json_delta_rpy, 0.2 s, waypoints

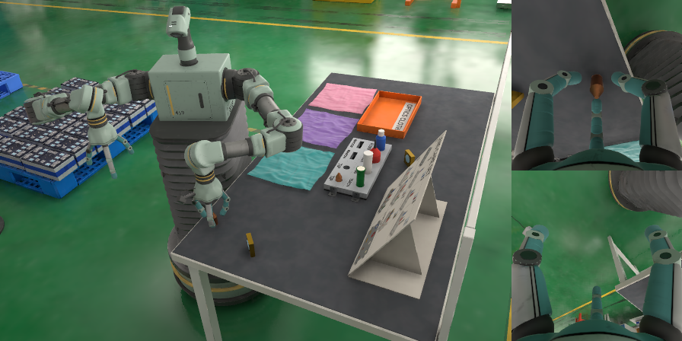R 407 -197 166, 0 0 -100, 0 100 0, 142, tips 0 -82 147, 71 41 147, -71 41 147. L 510 165 35, 0 1 -100, -31 -95 -1, 52, tips 0 34 147, 29 -17 147, -29 -17 147. Base. Camera 1561 570 990, -79 -19 -58, -17 98 -9

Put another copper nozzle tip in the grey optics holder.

{"right": {"position": {"x": 0.2, "y": -0.1, "z": -0.1}}, "left": {"position": {"x": -0.1, "y": 0.2, "z": -1.4}, "rotation": {"roll": 0.0, "pitch": 0.2, "yaw": 0.2}, "grip": 0.37, "thumb": {"thumb_x": 0.0, "thumb_y": -0.4, "thumb_z": 0.0}, "index": {"index_x": -0.1, "index_y": 0.1, "index_z": 0.1}, "middle": {"middle_x": 0.2, "middle_y": 0.3, "middle_z": -0.1}}, "base": {"forward": -0.3, "left": -0.2, "turn_left": 0.0}}
